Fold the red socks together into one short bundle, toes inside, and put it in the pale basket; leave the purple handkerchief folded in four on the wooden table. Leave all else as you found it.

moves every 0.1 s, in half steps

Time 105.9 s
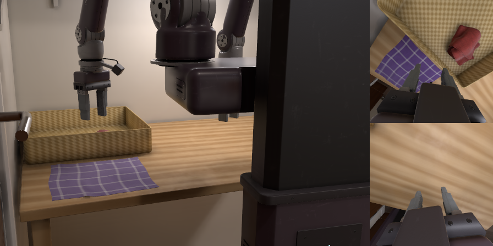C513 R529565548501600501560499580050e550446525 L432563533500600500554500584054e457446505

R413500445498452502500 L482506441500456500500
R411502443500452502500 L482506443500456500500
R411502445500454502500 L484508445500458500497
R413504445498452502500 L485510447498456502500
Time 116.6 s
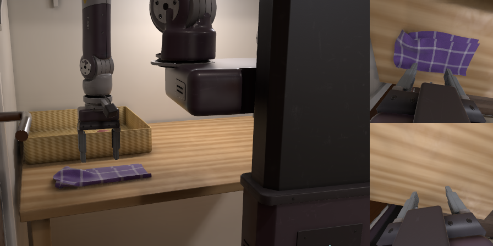C513 R559563552500600500572501569070e568441530 L444580494499600500595501532070e455454486

R508498503502502498500e502500500
Re500500500
hold
hold
hold
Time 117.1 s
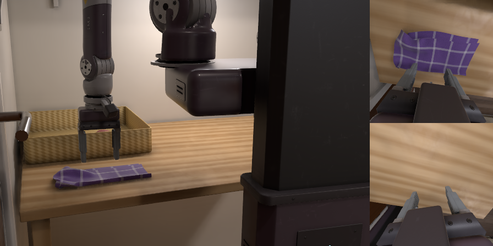C513 R560563553500600500573499568070e568441530 L445580494499600500595501532070e456454486

L499514508500496500500
L492544525500492498500
L491558531500490498500
L495552521
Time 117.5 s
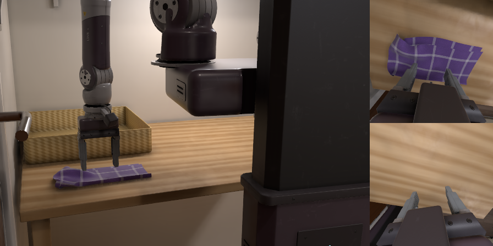C513 R560563553500600501573499569070e568441530 L443588498501600500593500536070e453462491

L499534510502496500500
L500516502
L502506498
L502504498
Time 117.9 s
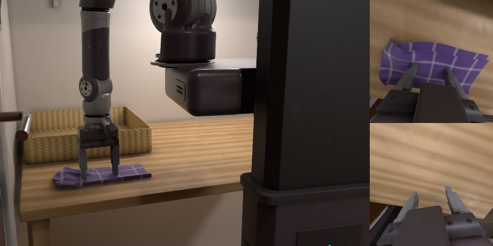C513 R560563552500600501573499569070e568441530 L443594499501600500592499538070e453467491

hold
L502504498
hold
hold
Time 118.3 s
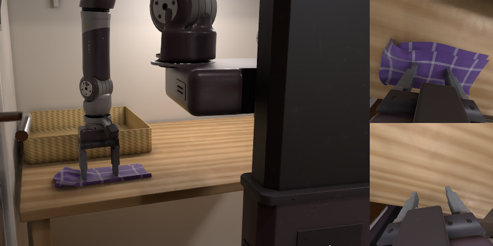C513 R560563553500600500573499569070e568441530 L443594499500600501592500538070e453468491

L502504498500500500490
L504504501500500500490
R500498498 L506504501500500500490
L506504499500500500490
